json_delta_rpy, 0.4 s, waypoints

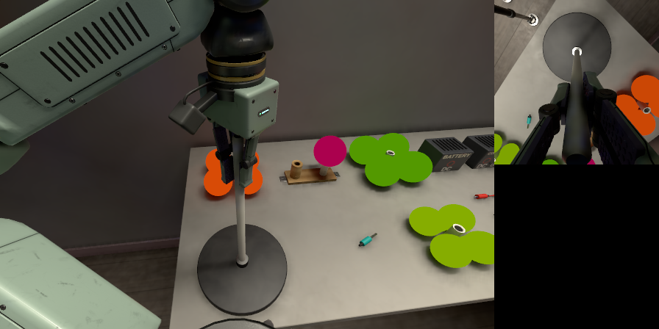R 491 -24 322, -1 0 -100, 78 63 0, 14. Base. Head -6 42. Camera 239 -9 565, 74 -8 -67, -11 -99 0

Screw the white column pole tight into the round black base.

{"arm": {"position": {"x": 1.3, "y": 1.0, "z": 0.1}, "rotation": {"roll": -0.1, "pitch": -0.1, "yaw": -7.1}, "grip": 0.08}}
